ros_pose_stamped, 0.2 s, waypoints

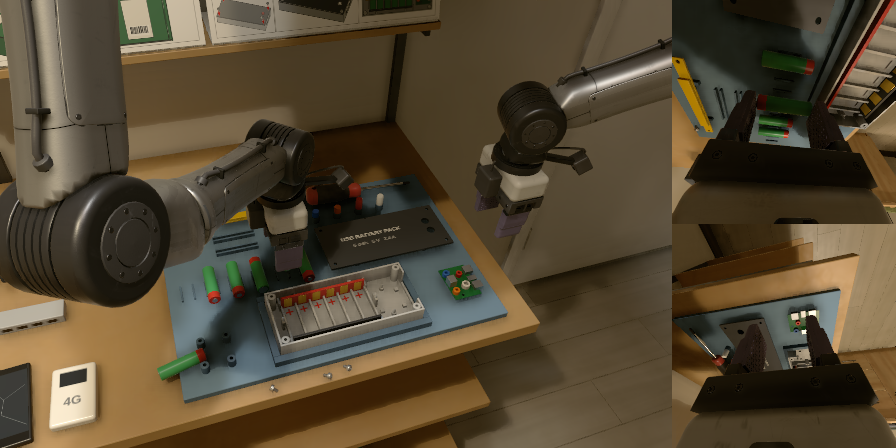R -3 -236 124, 0 0 -100, -100 -1 0, 51. L 68 83 79, 1 0 -100, -100 -1 -1, 64. Base. Camera -503 213 688, 67 -25 -69, -31 -95 4
right_pose: {position: {x: -0.0032, y: -0.2363, z: 0.1236}, orientation: {x: -0.709, y: 0.705, z: -0.001, w: 0.001}}
right_gripper: {position: 0.0506}
left_pose: {position: {x: 0.0676, y: 0.0832, z: 0.0794}, orientation: {x: -0.710, y: 0.704, z: -0.002, w: 0.003}}
left_gripper: {position: 0.0638}
base: {forward: 0.0000, left: 0.0000, turn_left: 0.000}

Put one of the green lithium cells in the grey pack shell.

right_pose: {position: {x: -0.0035, y: -0.2368, z: 0.1234}, orientation: {x: -0.709, y: 0.705, z: -0.001, w: 0.001}}
left_pose: {position: {x: 0.0470, y: 0.0629, z: 0.0850}, orientation: {x: -0.710, y: 0.705, z: -0.001, w: 0.003}}
left_gripper: {position: 0.0538}
base: {forward: 0.0000, left: -0.0001, turn_left: 0.000}
